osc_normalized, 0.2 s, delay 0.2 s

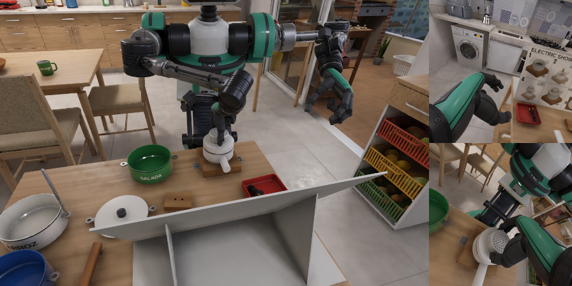R 467 -5 110, -2 0 -100, -100 -5 2, 51, tips 17 14 124, 24 80 125, 6 80 125, -10 40 63, -21 40 57. L 518 264 201, 40 -63 -67, -84 -55 1, 57, tips 15 -11 124, 24 -83 125, 6 -83 125, -10 -41 65, -21 -39 59. Base. Camera 1049 -89 508, -80 10 -59, 11 99 2

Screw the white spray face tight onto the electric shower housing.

[0.001, -0.002, -0.006, -0.006, -0.011, -0.436, 0.27, -0.007, 0.014, -0.001, -0.005, -0.013, -0.001, -0.004, -0.013, -0.001, 0.000, 0.000, 0.000, -0.006, 0.000, -0.003, 0.000, 0.000, 0.000, 0.000, 0.000, 0.000, -0.19, 0.000, 0.000, 0.000, 0.000, 0.000, 0.000, 0.000, 0.000, 0.000, 0.000, 0.000, 0.000, 0.000, 0.000, 0.000, 0.000, 0.000, 0.000]
